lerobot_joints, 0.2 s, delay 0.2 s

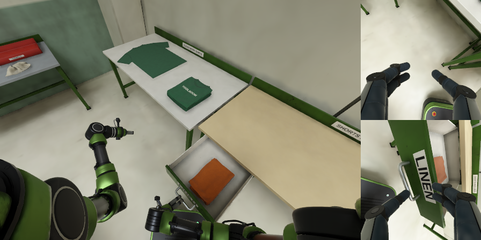R joints -82 -5 84 -12 -81 135, 226 34 797, 54 -53 -65, 35 -56 75, 44, tips 0 -31 145, 12 30 147, -12 30 147. L joints 32 10 88 49 -93 57, 576 401 925, 50 4 -87, 9 -100 1, 43, tips 0 31 146, 12 -30 147, -12 -29 147. Torso joints 729. Base. Head 4 53. Camera 106 8 1727, 60 5 -80, 8 -100 0
{"right_j1.pos": -81.8, "right_j2.pos": -4.6, "right_j3.pos": 84.1, "right_j4.pos": -11.6, "right_j5.pos": -81.0, "right_j6.pos": 134.5, "right_grip.pos": 35, "right_thumb_x.pos": 0.0, "right_thumb_y.pos": -30.9, "right_thumb_z.pos": 145.5, "right_index_x.pos": 11.5, "right_index_y.pos": 30.1, "right_index_z.pos": 146.5, "right_middle_x.pos": -11.5, "right_middle_y.pos": 30.1, "right_middle_z.pos": 146.5, "left_j1.pos": 32.5, "left_j2.pos": 10.1, "left_j3.pos": 87.8, "left_j4.pos": 48.7, "left_j5.pos": -92.6, "left_j6.pos": 56.7, "left_grip.pos": 34, "left_thumb_x.pos": 0.0, "left_thumb_y.pos": 30.7, "left_thumb_z.pos": 145.8, "left_index_x.pos": 11.5, "left_index_y.pos": -30.1, "left_index_z.pos": 147.0, "left_middle_x.pos": -11.5, "left_middle_y.pos": -29.5, "left_middle_z.pos": 146.6, "t1.pos": 729.2, "forward.pos": 0.0, "left.pos": 0.0, "turn_left.pos": 0.0, "pan.pos": 4.4, "tilt.pos": 52.8}

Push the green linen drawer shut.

{"right_j1.pos": -85.1, "right_j2.pos": 4.7, "right_j3.pos": 59.2, "right_j4.pos": -12.8, "right_j5.pos": -74.7, "right_j6.pos": 134.2, "right_grip.pos": 35, "right_thumb_x.pos": 0.0, "right_thumb_y.pos": -31.2, "right_thumb_z.pos": 145.4, "right_index_x.pos": 11.5, "right_index_y.pos": 30.4, "right_index_z.pos": 146.6, "right_middle_x.pos": -11.5, "right_middle_y.pos": 30.4, "right_middle_z.pos": 146.9, "left_j1.pos": 34.9, "left_j2.pos": 11.5, "left_j3.pos": 86.8, "left_j4.pos": 49.1, "left_j5.pos": -92.5, "left_j6.pos": 55.8, "left_grip.pos": 35, "left_thumb_x.pos": 0.0, "left_thumb_y.pos": 31.2, "left_thumb_z.pos": 145.7, "left_index_x.pos": 11.5, "left_index_y.pos": -30.4, "left_index_z.pos": 146.6, "left_middle_x.pos": -11.5, "left_middle_y.pos": -30.0, "left_middle_z.pos": 147.0, "t1.pos": 729.3, "forward.pos": 0.0, "left.pos": 0.0, "turn_left.pos": 0.0, "pan.pos": 4.4, "tilt.pos": 52.8}
